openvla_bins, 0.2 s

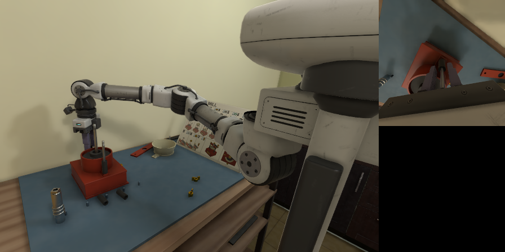R -396 77 759, -7 94 32, 4 -32 95, 27. Base. Camera 1362, 7 -95 -30

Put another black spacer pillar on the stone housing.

128 126 127 128 128 128 63 128 128 128
